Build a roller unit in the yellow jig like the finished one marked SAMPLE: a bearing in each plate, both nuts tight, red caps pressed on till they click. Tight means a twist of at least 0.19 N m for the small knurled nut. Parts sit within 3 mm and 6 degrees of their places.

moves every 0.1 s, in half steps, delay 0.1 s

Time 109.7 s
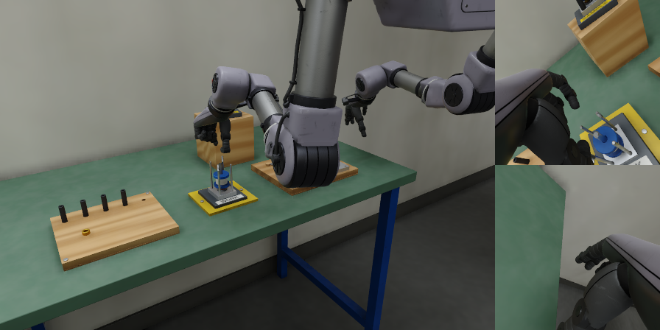C524 R591610567520598510484493598096t515488623i526605624m505606625r484606622l460602603e625558466 L476596487499600501552502415028t516483609i524424610m505457574r489460566l473462559e520565393

hold
L478498485500496500500t500497500i500502500
L452496469500488500500t500494500i500505500
L428504453500476500500t500494500i500505500
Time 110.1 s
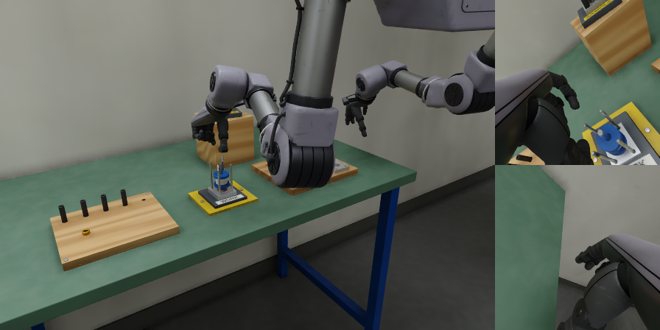C524 R591610568520597510484493598096t515488623i526605624m505606625r484606622l460602603e625558466 L473596485499600501554502416025t516481609i523426610m505457574r489460566l473462559e517565391

L415516447500468500500i500505500
L412524443500464500500i500505500
L411526443500462500500t500499500
L409528442500462500500t500498500
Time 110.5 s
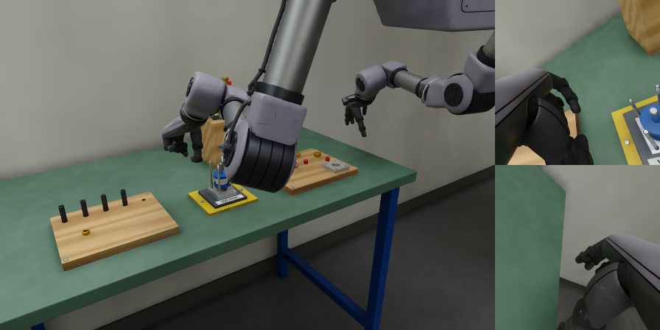C524 R591610567520598510484493598096t515488623i526605624m505606625r484606622l460602603e625558467 L455599474499600501572501431017t516476609i523432610m505457574r489460566l473462559e501559380

L410528444500462500500t500497500
L412530443500462500500t500500499i500503499
L411532443499462502500t500495498i499507497m500500498r500500498l500500499
L411532443499464502500t500499500i500500499m500499500r500500501l500500501
